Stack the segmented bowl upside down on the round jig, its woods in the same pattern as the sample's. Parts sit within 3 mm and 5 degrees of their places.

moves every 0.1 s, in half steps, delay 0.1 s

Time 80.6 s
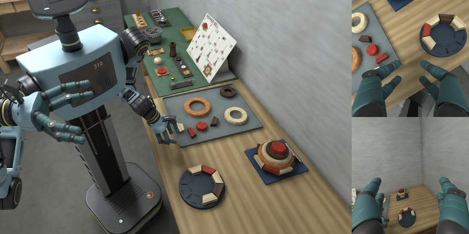C546 R439594349600507503502511401112t519434631i519566631m481566631r481434631e361663343 L489707420550586497471513405037t519527631i519473631m481473631r481527631e434687489

B465532453
B471526460
B477520468
B484515477
B490509487
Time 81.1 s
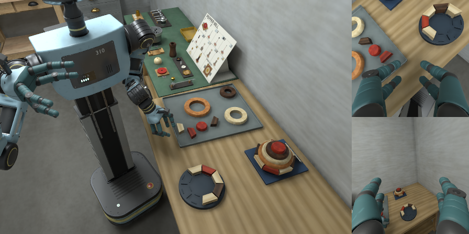C546 R425594367599507488487511401112t519434631i519566631m481566631r481434631e348663369 L484707429549586489457513411037t519527631i519473631m481473631r481527631e440687504

hold
hold
hold
hold
hold
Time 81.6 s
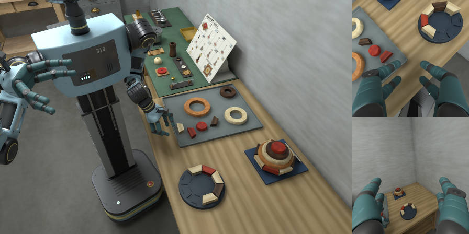C546 R424594367599507487486512402112t519434631i519566631m481566631r481434631e347663371 L484707429549586488456513411037t519527631i519473631m481473631r481527631e440687505

hold
L516498499498504501500
L535496491496510501500
L563494479494518502500
L587492476491524501500
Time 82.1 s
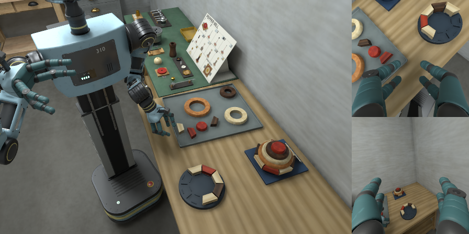C546 R424594368599507487486511402112t519434631i519566631m481566631r481434631e347663371 L486707428548587487454513412037t519527631i519473631m481473631r481527631e441687504

L612492473488532503500e563518479
L630492476486538504500e578518484
L638494490483546507500e587512500
L631498509481550508500e582504522
L598508545479554509500
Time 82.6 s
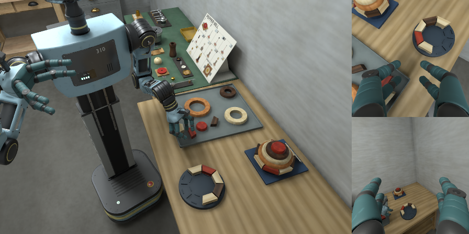C546 R424594367599507487486512402112t519434631i519566631m481566631r481434631e347663371 L511706423539586468432503427038t519527631i519473631m481473631r481527631e457691501

L557520578479556509500
L508536605482552509500
L472550617485546510500
L448562617488540511500
L437570612489534509500
